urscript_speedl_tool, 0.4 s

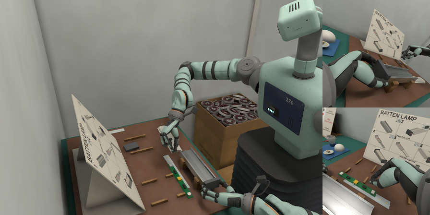R 44 609 755, 24 84 -49, -90 0 -45, 0, tips 13 32 104, 14 43 105, 5 37 62. L 174 656 618, -37 25 90, 93 2 37, 54, tips 13 -6 105, 17 -73 105, 4 -73 105. Base. Camera 1532, 0 49 87, 100 0 0

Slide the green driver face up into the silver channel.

speedl(in_tool([0.073, 0.024, 0.148, 0.01, -0.23, 0.19]), a=5) # right
rq_move(211) # right
set_thumb([0.000, -0.017, 0.001]) # right
set_index([0.000, 0.018, -0.001]) # right
set_middle([0.000, 0.000, 0.000]) # right
speedl(in_tool([-0.001, -0.001, -0.001, 0.00, 0.00, 0.00]), a=5) # left
rq_move(133) # left
set_thumb([0.000, 0.000, 0.000]) # left
set_index([0.000, 0.000, 0.000]) # left
set_middle([0.000, 0.000, 0.000]) # left
set_base([0.000, 0.000, 0.000])
